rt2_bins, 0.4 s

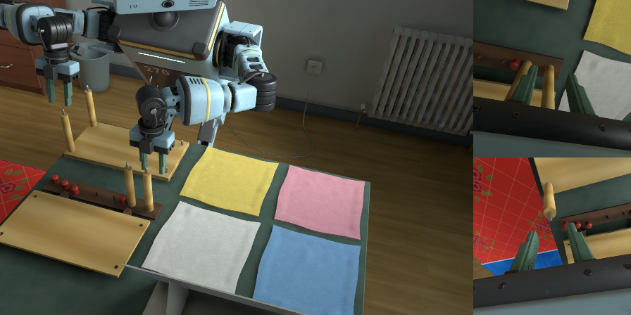R 510 -181 215, 20 0 -98, -1 100 0, 42. L 598 154 128, 6 1 -100, 0 100 1, 42. Base. Camera 1453 595 981, -74 -18 -65, -29 96 7

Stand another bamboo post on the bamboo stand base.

0 128 128 128 128 128 128 157 144 129 122 128 129 129 157 128 128 128
